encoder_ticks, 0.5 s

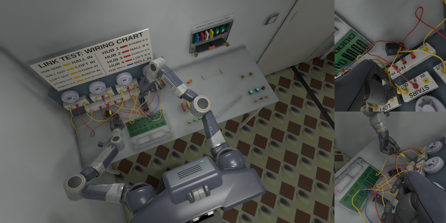R joints -6 99 -84 15 113 -92 -66, 625 2 338, -5 -17 -98, -1 99 -17, 13, tips 17 27 106, 17 67 108, 6 43 74, -10 40 66, -21 39 60. L joints 57 95 -119 104 18 -37 -82, 608 274 243, 100 -1 3, -3 6 100, 0, tips 15 -39 124, 17 -56 126, 6 -45 64, -10 -42 57, -22 -41 52. Torso joints 693. Base. Camera 61 72 1474, 34 -10 -93, -36 -93 -3
1980,3175,1088,2215,3335,1002,1299,13,17,27,106,17,67,108,6,43,74,-10,40,66,-21,39,60,2695,3132,693,3232,2257,1627,1112,0,15,-39,124,17,-56,126,6,-45,64,-10,-42,57,-22,-41,52,693,0,0,2048

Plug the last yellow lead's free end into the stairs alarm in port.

1980,3175,1088,2213,3335,1002,1297,13,17,27,106,17,67,108,6,43,74,-10,40,66,-21,39,59,2679,3145,632,3064,2303,1770,1062,0,16,-47,122,18,-46,123,6,-45,64,-10,-42,57,-21,-40,53,692,0,0,2048
